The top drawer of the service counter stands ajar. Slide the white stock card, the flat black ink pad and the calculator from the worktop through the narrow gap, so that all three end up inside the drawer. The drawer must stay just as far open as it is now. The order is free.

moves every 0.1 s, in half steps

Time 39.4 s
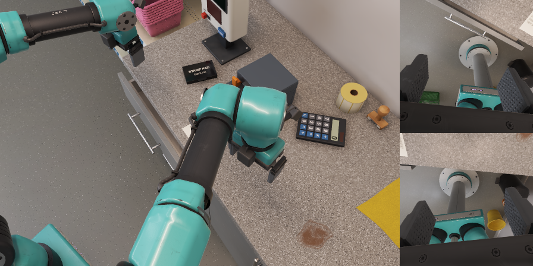C559 R520685338500600500575500433094 L437691429500600500574500433094

R500500500500500500460
R512508508500496496460
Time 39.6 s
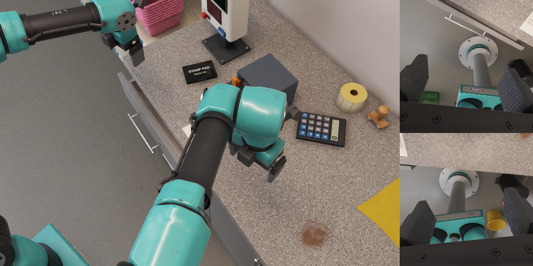C559 R520685338501600500575500434088 L437691429500600500574500433094

R530520521498490492460
R551534537494484486460
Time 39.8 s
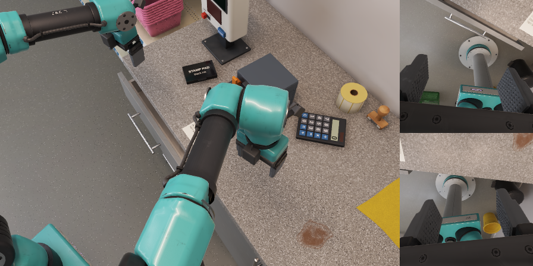C559 R525688341505600499578496437070 L437691429500600500574500433094

R569544549494480480464
R577550553494478478500
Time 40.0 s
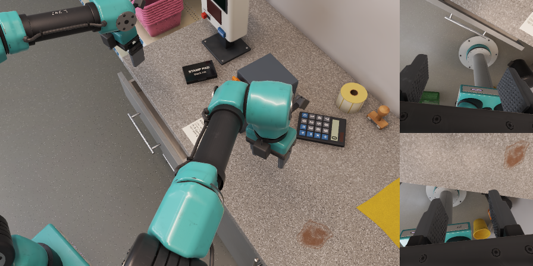C559 R532693347512599497582488444052 L437691429500600500574500433094

R577552553494478478500
R577552555494476476500
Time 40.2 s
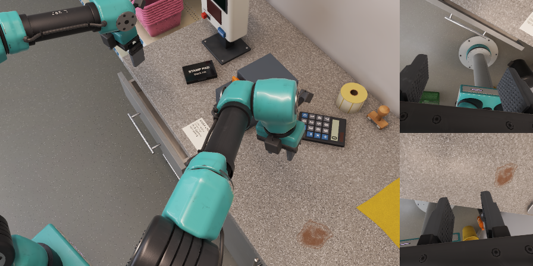C559 R541699353520598496585480451038 L437691429500600500574500433094

R579550555494476476500
R579550557494476476500
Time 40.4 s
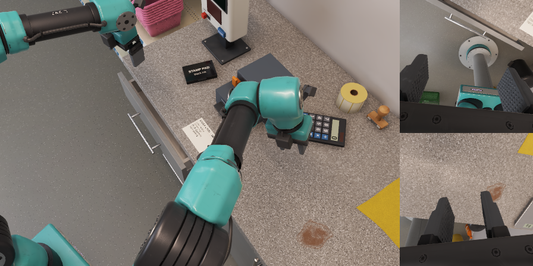C559 R549704359529596496587472460038 L437691429500600500574500433094

R577550557494476476500
R577550557494476476500
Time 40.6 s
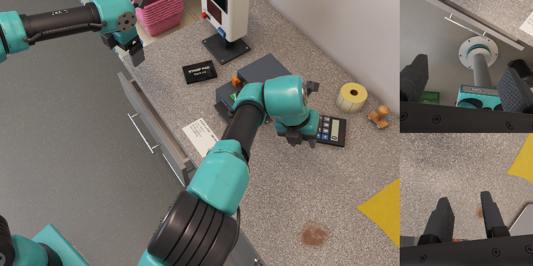C559 R558709365538593496587463469038 L437691429500600500574500433094

R579550557494476476500
R577548555494478478500
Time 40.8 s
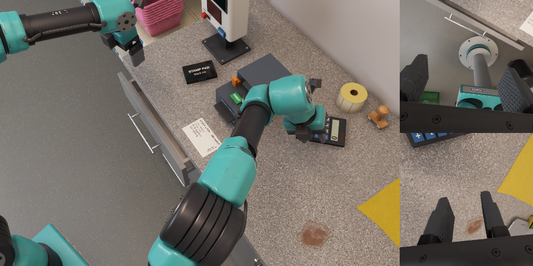C559 R566715371545589498586455477038 L437691429500600500574500433094

R579550559494476478500
R577548555494476476500
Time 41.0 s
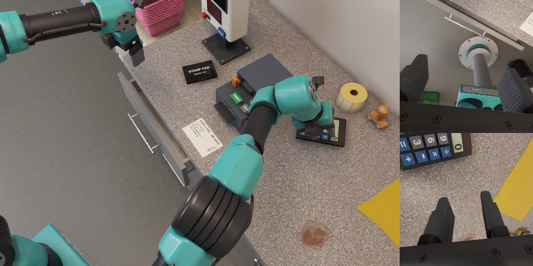C559 R574720378552585499584448486038 L437691429500600500574500433094

R577548555494476476500
R577550559494476476500
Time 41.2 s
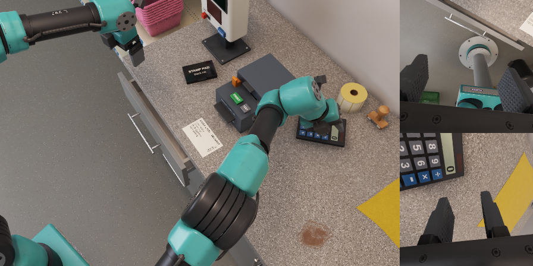C559 R583725384559580502580441495038 L437691429500600500574500433094

R577548559494476476500
R569544553496478478500
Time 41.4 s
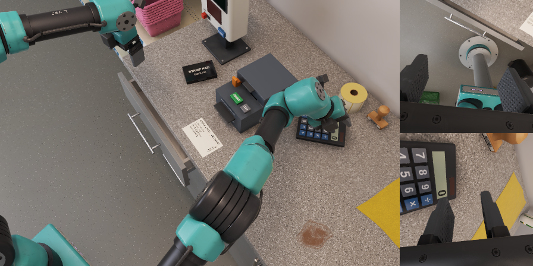C559 R591731390565575505575434503038 L437691429500600500574500433094

R557534541496484482500
R537522527498488488500
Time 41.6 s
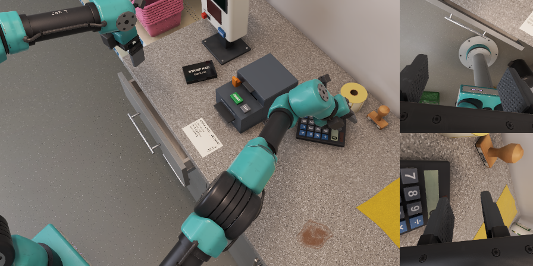C559 R596734394569572508571430508038 L437691429500600500574500433094

R516510512
hold
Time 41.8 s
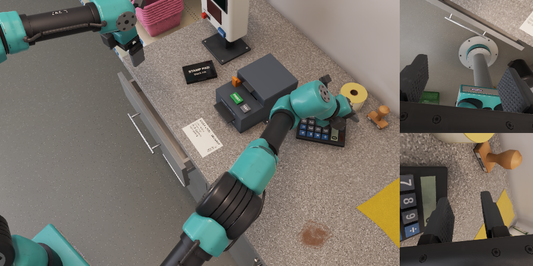C559 R597734395570571509570429509038 L437691429500600500574500433094

hold
R500502500
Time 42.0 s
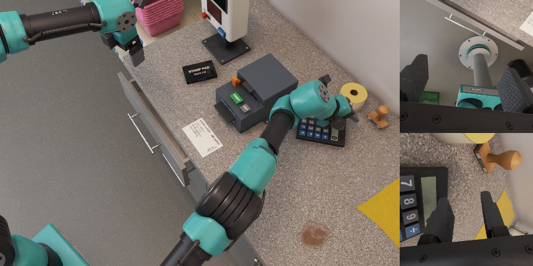C559 R597734395570571509570429509038 L437691429500600500574500433094

R500516500
R500530498
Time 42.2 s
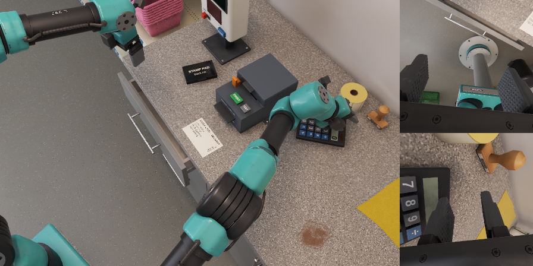C559 R597737395570571509570429509038 L437691429500600500574500433094

R500532498
R500526500
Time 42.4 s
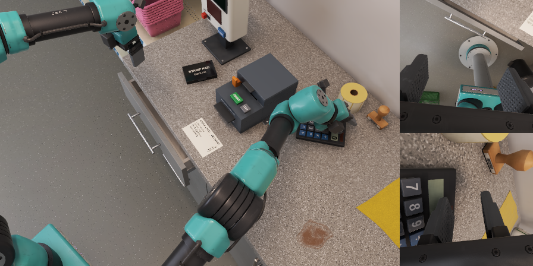C559 R597740395570571509570429509038 L437691429500600500574500433094

R500520500
R498512498
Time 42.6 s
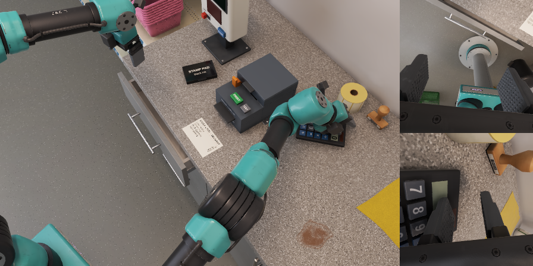C559 R597741395570571510570429509038 L437691429500600500574500433094

R484510488500504500500
R468510477498510500500
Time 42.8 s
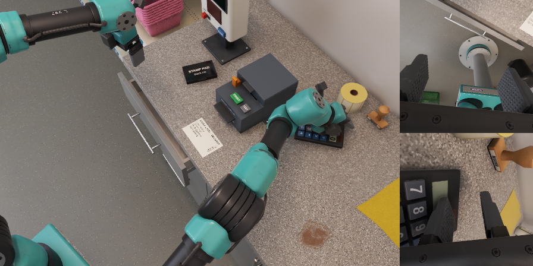C559 R594741393571570508570429507037 L437691429500600500574500433094

R451510465498516500500
R441508457500518502500
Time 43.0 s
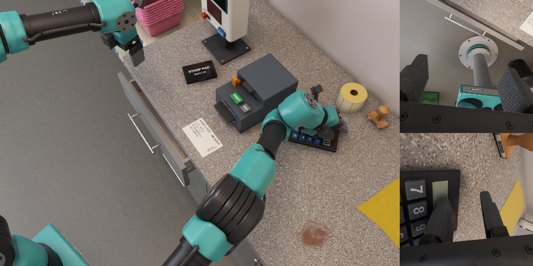C559 R589741389571570504570429503037 L437691429500600500574500433094

R435508451500520502500
R435508451498520502500
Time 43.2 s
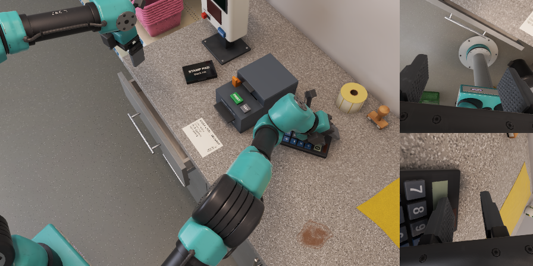C559 R582741384571570499570429498037 L437691429500600500574500433094

R435508453498520502500
R435508453498520502500
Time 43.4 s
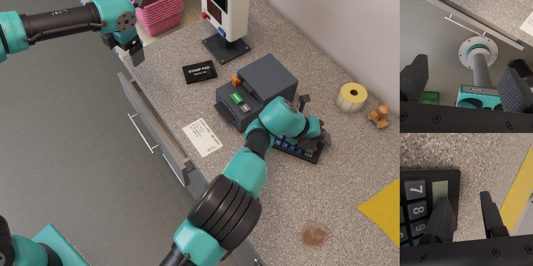C559 R575741379571571493570429493038 L437691429500600500574500433094

R435508453498520500500
R435508453498520500500
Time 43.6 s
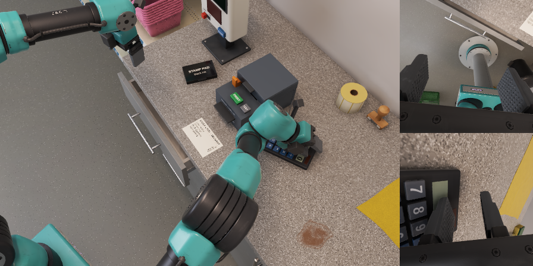C559 R568741374570570488569429488037 L437691429500600500574500433094

R433508451500522502500
R435508453500522502500
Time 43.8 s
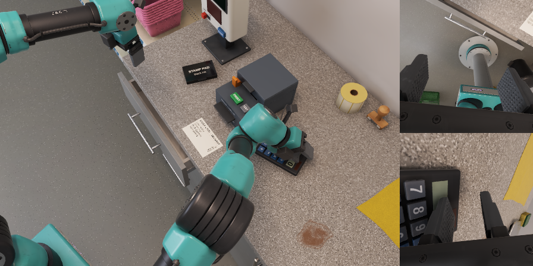C559 R561741369569571483568429482037 L437691429500600500574500433094

R435508451498520502500
R435508453498520502500
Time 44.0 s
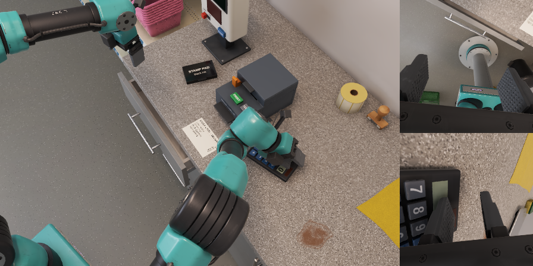C559 R554742364567571478567429477037 L437691429500600500574500433094

R435508453498520502500
R435508451498520500500
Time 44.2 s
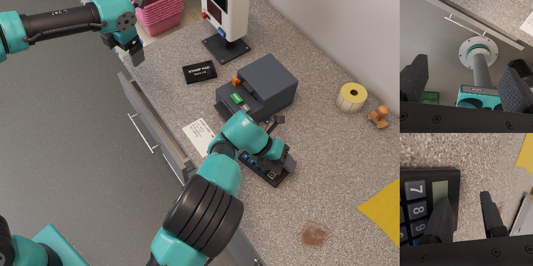C559 R547742359566571473565429472037 L437691429500600500574500433094

R435506453498520500500
R433508451498522502500
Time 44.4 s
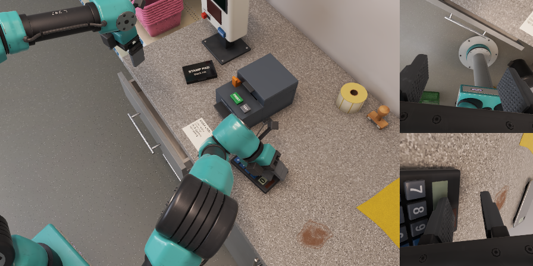C559 R540742354564570468563429468037 L437691429500600500574500433094

R433508453498520502500
R435506453498520502500
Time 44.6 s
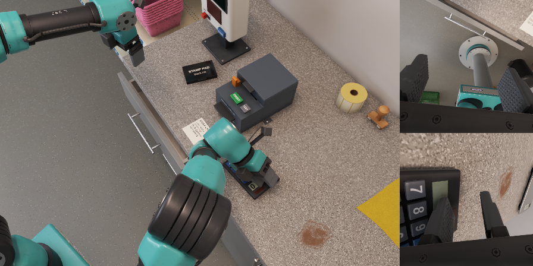C559 R533742349561571464560429463037 L437691429500600500574500433094

R435506453500516502500
R433506453500512500500
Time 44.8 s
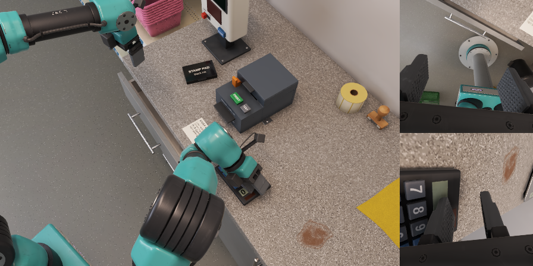C559 R526742344559571461558430460038 L437691429500600500574500433094

R435506457498508500500
R435506459
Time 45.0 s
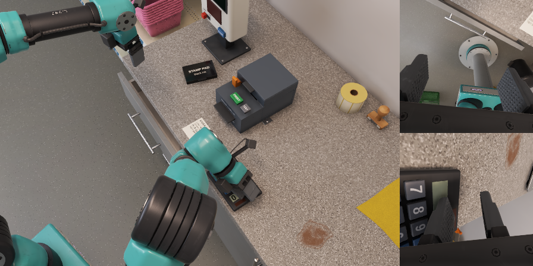C559 R519742340558571460557429459037 L437691429500600500574500433094

R445506463
R457504471
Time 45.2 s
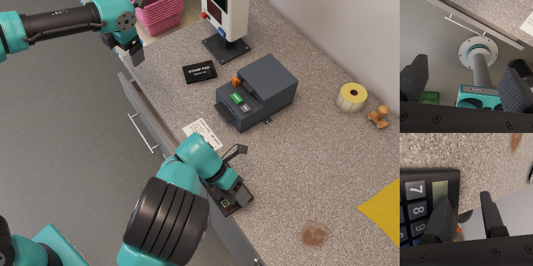C559 R514742336558571459557429459038 L437691429500600500574500433094

R476496484
R492486494
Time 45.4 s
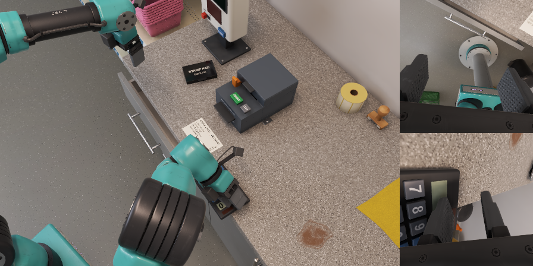C559 R512741335558571459557429459038 L437691429500600500574500433094

R494480494494496500500
R490480492486488498500
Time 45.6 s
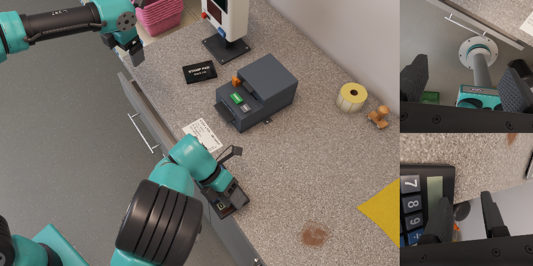C559 R511739334559569458558428463038 L437691429500600500574500433094

R484486490480480496500
R480494486478476494500
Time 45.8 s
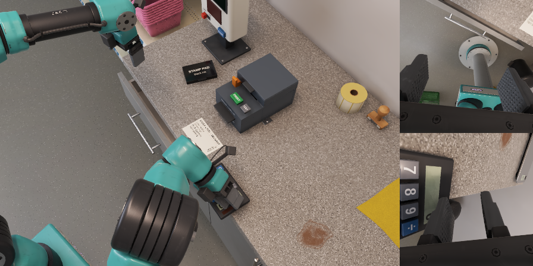C559 R509737333564565458560424473038 L437691429500600500574500433094

R478498486476476494500
R476498486474476494500
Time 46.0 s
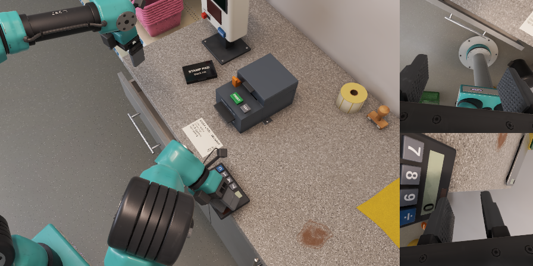C559 R506737331569559459560421486038 L437691429500600500574500433094

R478498486474476494500
R478498484474476494500
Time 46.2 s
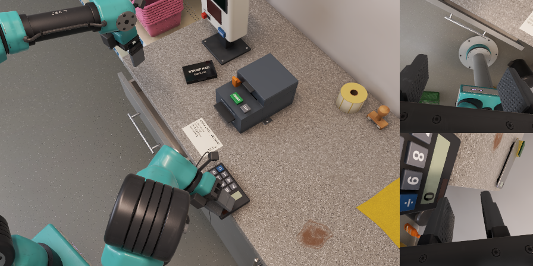C559 R504737330574554460558419500038 L437691429500600500574500433094

R478498486476476494500
R478498488476474494500
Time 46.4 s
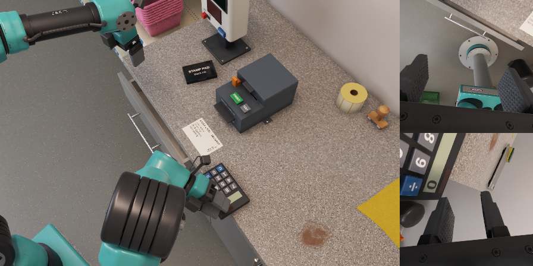C559 R501737328579548462556418513038 L437691429500600500574500433094

R480502488480478492500
R482508490486482488500
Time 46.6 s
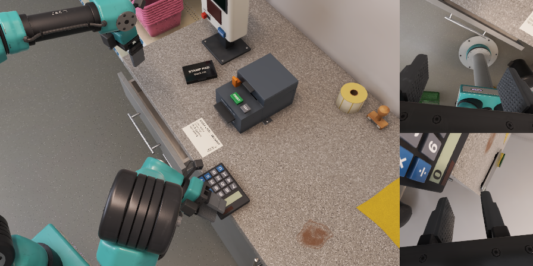C559 R499737327584543466552418523038 L437691429500600500574500433094

R484516492494486482500
R488524492504492478500
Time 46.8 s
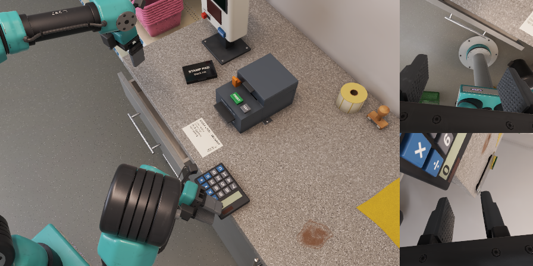C559 R498739326588536469544414526038 L437691429500600500574500433094

R492532494512498474500
R494536496515500472500
